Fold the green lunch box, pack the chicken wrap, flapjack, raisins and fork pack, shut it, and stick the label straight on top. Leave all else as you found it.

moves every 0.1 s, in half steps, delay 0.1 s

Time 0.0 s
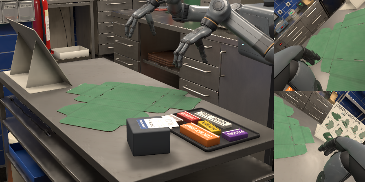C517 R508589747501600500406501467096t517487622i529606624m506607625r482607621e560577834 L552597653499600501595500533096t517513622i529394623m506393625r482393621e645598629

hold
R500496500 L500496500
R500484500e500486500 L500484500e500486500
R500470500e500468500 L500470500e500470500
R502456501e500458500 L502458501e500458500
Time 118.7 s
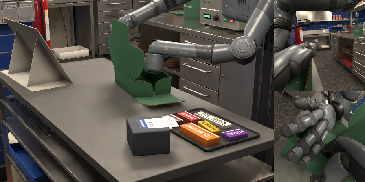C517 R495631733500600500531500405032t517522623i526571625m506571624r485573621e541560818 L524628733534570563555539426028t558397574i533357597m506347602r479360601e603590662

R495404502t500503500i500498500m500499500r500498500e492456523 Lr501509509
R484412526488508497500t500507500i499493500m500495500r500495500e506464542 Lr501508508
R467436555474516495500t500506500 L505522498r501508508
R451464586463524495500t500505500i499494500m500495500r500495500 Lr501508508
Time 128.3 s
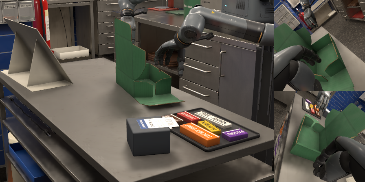C517 R497605759499600492504492400000t516539623i524554625m506555625r487556622e556541848 L534604659489598516552520417086t517505624i528405625m506399624r483399621e638571627

R541508387506482507500t501478500i502518499m500518499r498518499 L487506519510480511500t500490499i499509499m500512500r501512500
R543508388506482507500i501513498m500514499e456528441 L485506520510478511500t500489500i499511500m500512500r501512500
R540512393505482509500r499506499e458524438 L486506522510480511500t500487500i499512500m500512500r501512500
R534524408503484508500 L486506522508480512500t500489500i499505500m500512500r501512500
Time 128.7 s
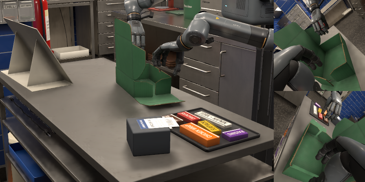C517 R505607735495600496517497402047t517514624i526578625m506578625r485576621e548548838 L531606664478595522562531428057t517490624i527419625m506415624r484415621e642576630

R522540429502490505500i500501500m500501500r500503500 L487508520508480512500t500497500i500504500m500505500r500505500
R509562456501494503500 L487508520510480511500t500498500i500502500m500505500r500504500
R498582475 L488508523510480511500t500498500m500501500
R493592486 L485508524510480511500t501486498i499508499m500505499
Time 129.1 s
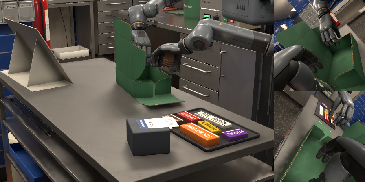C517 R509617722492600498525500403051t517513624i527580624m506580625r484580621e542555826 L528607668467591524569541440043t517483624i526424625m506424624r485423621e647581635

R493588490 L485508524510480511500t500499500i500501500m500501500
R496568494 L486506522510480511500
R497546497 L489506521509480510500
R500532500 L488508523508480512500
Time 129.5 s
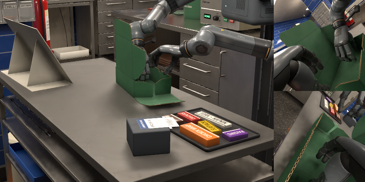C517 R508633720492600497525499403051t517513624i527580624m506580625r484580621e543563820 L524608672457587525573550453037t517479623i526427624m506425624r485424621e650587641

R502526501 L489506521508480512500i500499500
R500520504 L492504514506488507500
Rt500501500
Ri500501501 L495504498
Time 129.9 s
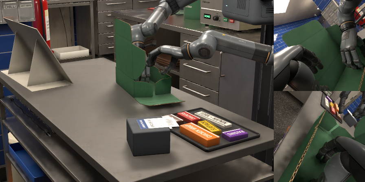C517 R508636719491600496524499403050t517513623i526579624m506580625r484580621e544565819 L522609677448582524574557465040t517482624i526425625m506425624r485424621e652593651

Ri500502501
hold
Rt500502500
Ri500503501 L495502498
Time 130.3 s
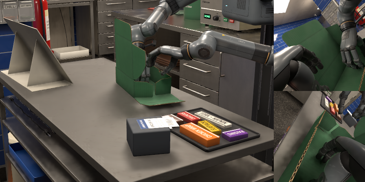C517 R508636719491600496524498403050t517513623i526579625m506580625r484580621e544565819 L522609676448582524574557465040t517482624i526425625m506425624r485424621e652593651

hold
hold
Rt500502500i500504500
hold
hold
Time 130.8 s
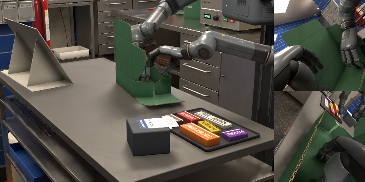C517 R508636719492600496524498403050t517513623i526579625m506580625r484580621e544565819 L522609676448582524574557465040t517482624i526425625m506425624r485424621e652593651

Ri500504501 L482502481500502500500
Rt500502501 L470504463500506500500
L467506451501520498500e456468450
L471506448501534498500e442468453
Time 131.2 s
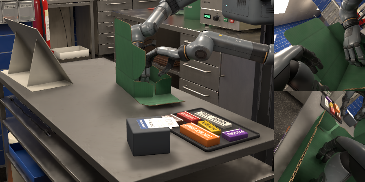C517 R508636719491600496524498403050t517514624i526579625m506580625r484580621e544565819 L519609673448582525573557464040t517482624i526425625m506425624r485424621e649591647

Ri500504500 L467500451500542500500e425472463
R499522502 L462500457500544500500
Ri500505500 L453500468503536499500
Rt500501499 L449500477503528499500
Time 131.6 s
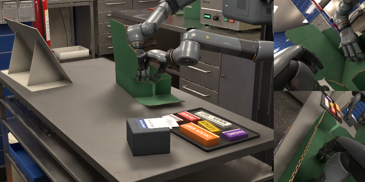C517 R508636719491600497524499403050t517514624i526579625m506580625r484580621e544565819 L512610663459582540558557443040t517482624i526425625m506425624r485425621e634585639

L454502491500518500500
L468502499
Rt500502500i501506501 L508504497499498497500
L549502487499492497500
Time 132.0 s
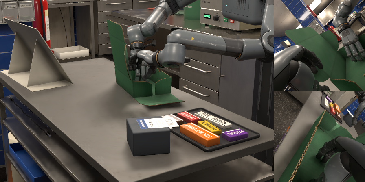C517 R508636719492600496524498403050t517513623i527579624m506580625r484580621e544565819 L505609661463582544552558437040t517482624i526425625m506425624r485426621e619582639

L577504479500484500500r500499500
L583502480500476500500
L556502487501480498500
L519502495
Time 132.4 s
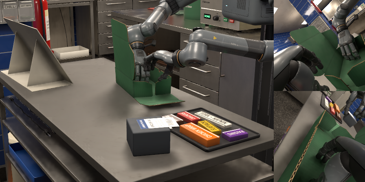C517 R508636719492600496524498403050t517513623i526579625m506580625r484580621e544565819 L519609658458582539559557443040t517482624i526425625m506425624r485424621e638584638

hold
hold
Ri501507500
L496502498
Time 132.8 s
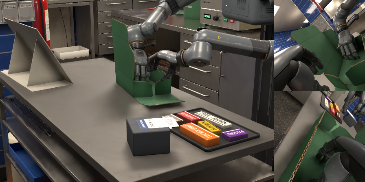C517 R508636719492600496524498403050t517513623i526579625m506580625r484580621e544565819 L522609657457582538561557445040t517482624i526425625m506425624r485424621e643584638

hold
L495504498
hold
hold
L492506483496488479500t500498500i500501500m500501500r500502500
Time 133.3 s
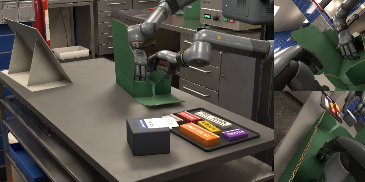C517 R508636719491600496524498403050t517514623i527580624m506580625r484580621e544565819 L522609657457582538561557445040t517482624i526425625m506425624r485424621e642584638

L487508470492476459500t500495500i500505500m500505500r500505500
Rt500501501 L482510466489470451500
L480516471490470452500t500495499i500502500m500501500
L479524484494476460500t501484497i499508499m500504499
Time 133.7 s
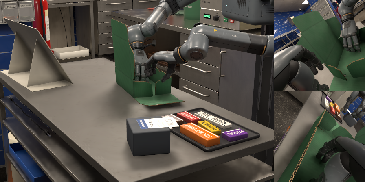C517 R508636719491600496524499403050t517514624i527580624m506580625r484580621e544565819 L521611652474592529580538453033t517478624i526429625m506429624r485428621e640578632

L477536498495484472500t500498500i500502500m500501500
Ri501506501 L473550517496492483500t501492498i500506499m500504499
Rt499500500 L473560527499496493500t500508501i500497500m500499500
L480564526
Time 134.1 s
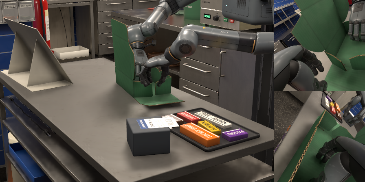C517 R508636719491600497524499403050t517514624i527580624m506580625r484580621e543565819 L517618652492597523591517463021t517470622i525433624m506431624r485429621e631576631

L486562516t499503502i500500501m500501501r500503500
L495554515497502501500t500497500i500502500m500500501r500504500
Rt499500499 L501540522496508500500t501486497i499507498m500503499r501506500
L504526535493518501500t500497500i500503500m500504500r500504500
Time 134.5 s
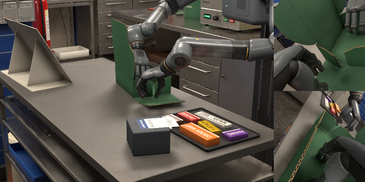C517 R508636719491600496524499403050t517514624i527579625m506580625r484580621e544565819 L515630657492597522591516463025t517473624i525433625m506432625r486432621e628581635

L505514544489528504500t499499501i500502501m500505500r500505500
L504508550488540508500t499501501i500501501r500505500
L502504551487548510500t500498500i500504500m500505500r500505500
Ri501507500 L499502552489546506500t500496500i500505500m500505500r500505500
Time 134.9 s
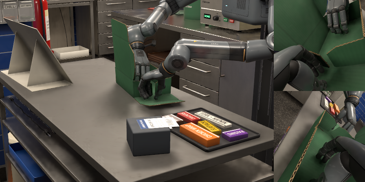C517 R508636719492600496524498403050t517514623i527579625m506580625r484580621e544565819 L516634664493598517584515448016t517469623i525436625m506436624r486437621e626581636

L497504551490536502500i500505500m500505500r500505500
L495504552489522500500t500497500i500505500m500505500r500505500
Rt500500501 L490502552490512498500t500496500i500505500m500505500r500505500
Ri501507501 L481502548495500498500t500501500i500505500m500505500r500504500
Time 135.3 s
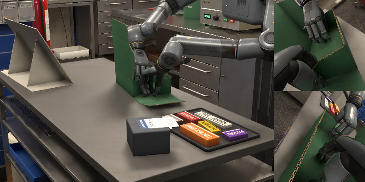C517 R508636719492600496524498403050t517514623i527580624m506580625r484580621e544565819 L517634677493599510563512423006t517465623i524443625m506443624r487444621e620581637

L470502544498490499500t501500500m500503500r500503500
L462504536498484499500t502486495i499508497m500504498
L460502531500482500500t503477492i499511495m500505497
L479494519500492500500t501484494i499507496m500503498
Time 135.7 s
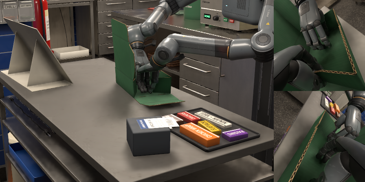C517 R508636719491600496524498403050t517514624i527579625m506580625r484580621e544565819 L512634687494600506567509426000t517461623i524449624m506448624r487449621e614583642

Rt500499500i501508500 L502484505501504498500
L508456491500512500500
L503430484500516500500t502487495i499510496m500503499
L498418479500520500500t503484493i499512495m500504498
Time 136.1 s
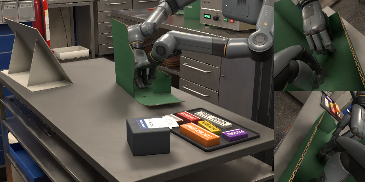C517 R508636719491600496524498403050t517514624i527580625m506580625r484580621e544565819 L511629689494600506567509426000t517456621i524447624m506449623r487449621e613582642

L502422475503520499500t503480491i499514494m500505498
L517442457506518501500t504477489i499516493m500506497
L535466435509518504500t505474486i499518491m500507496
Rt500498500 L550486415513518506500t506472484i498521490m500509496
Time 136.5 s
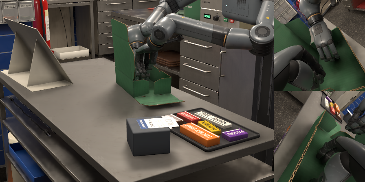C517 R508636719491600496524498403050t517514624i527580625m506580625r484580621e544565819 L512614685494600508557510418000t516455621i524447624m506449623r487449621e612575635

L559496406515516506500t505478488i499517492m500507497
L561500402516516507500t503486493i499512495m500504498
L555500409515516506500t502493496i499508497m500502499
L534502443510510502500t501500499i500503499m500499500
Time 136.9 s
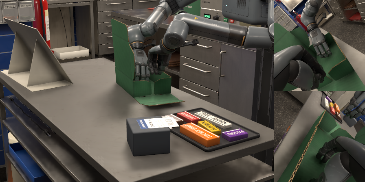C517 R508636719491600496525498403050t517514623i527580625m506580625r484580621e544565819 L525610665489598519544522413000t516454621i524448624m506449624r487449621e626572629

L510504478t500504500i500500501m500498501
hold
hold
Rt501498500 Lt501495499i500504498m500502500
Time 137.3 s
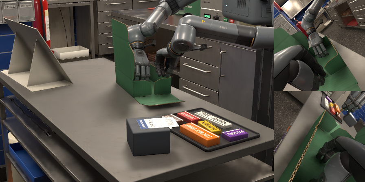C517 R508636719491600496524498403050t517514623i527580624m506580625r484580621e544565819 L530610658489597524540526412000t516459621i524447625m506447624r487449621e629572628

Lt503481492i499512494m500506497
L497504497t505470484i499519490m500510495
Ri501508501 Lt504477488i499515493m500507496
Lt503486493i499510495m500505497
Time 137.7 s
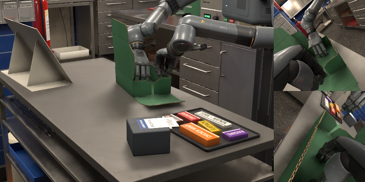C517 R508636719491600496525498403050t517513623i527580624m506580625r484580621e544565819 L530610658489597524540526412000t516456620i524449624m506449624r487449621e629572628

Lt502495497i500505498m500502499
Lt501502500i500501500m500500501
Rt501498501 Lt500506502i500498501m500499501
L514508508504504511500t500505501
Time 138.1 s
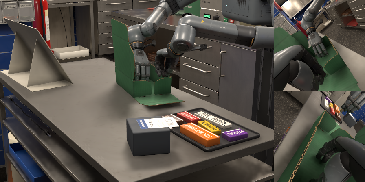C517 R508636719492600496525498403050t517513623i527579625m506580625r484580621e544565819 L530610658489597524540526412000t516456620i524448625m506448624r487449621e629572628

L544516528511510529500
L569522541518516543500t501495499i500504499m500502499e600530520
Rt500498500 L576524546518516547500t503481492i499512494m500506496
Ri501508500 L560536537516514538500t505469484i498519489m500510494
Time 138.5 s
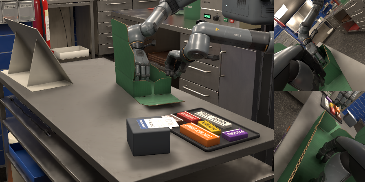C517 R508636719491600496525498403050t517514624i527580625m506580625r484580621e544565819 L540613665470589533525541412000t516458621i524448625m506448625r487449621e642576630

L535556524511510525500t500507503i500498501m500500501
Ri501509500 L513572510506504511500t500508503m500499501
L503578503503502503500t500507503
L494570499t500502501
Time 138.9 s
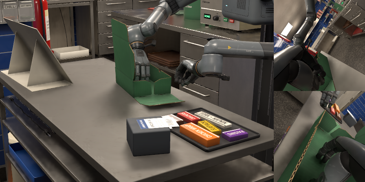C517 R508636719491600496525498403050t517514624i527580625m506580625r484580621e544565819 L547625670457581541513550414000t515460622i524447625m506448625r487449621e653583638

L480548496502500496500t500500501
L467528496502500490500i500501500
L453512497502500486500t501498500m500501500
L446504504499498482500t501497500
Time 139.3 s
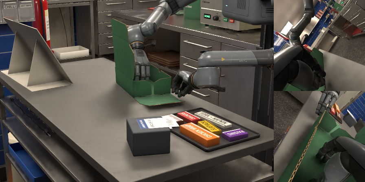C517 R508636719491600496525498403050t517514624i527580625m506580625r484580621e544565819 L543634670461582543514551415000t515461623i524447626m506448625r487449621e647586641

L443500510496498479500t502488495i499509496m500504498
L444500519489500475500t504475488i499517492m500509496
L446500524481502474500t505472485i499518491m500510495
L450502530475504473500t504481491i499513494m500507497
